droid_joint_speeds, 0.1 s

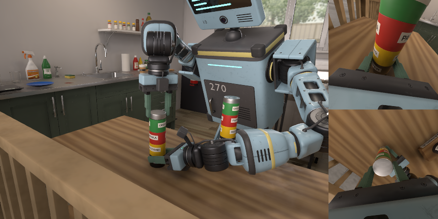R joints 138 -9 -123 51 -49 80 160, 578 39 1036, 0 -1 -100, -93 35 0, 53. L joints 85 37 -83 83 -33 28 -86, 576 36 882, 23 -93 -29, -97 -25 1, 53. Torso joints 427. Base. Camera 1002 526 1236, -65 -70 -28, -74 68 2

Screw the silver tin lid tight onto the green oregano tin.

[-0.05, -0.04, 0.01, -0.13, 0.00, 0.08, -0.12, 0.43, 0.00, 0.00, 0.00, 0.00, 0.00, 0.00, 0.00, 0.63, 0.001, 0.000, 0.000, 0.00]
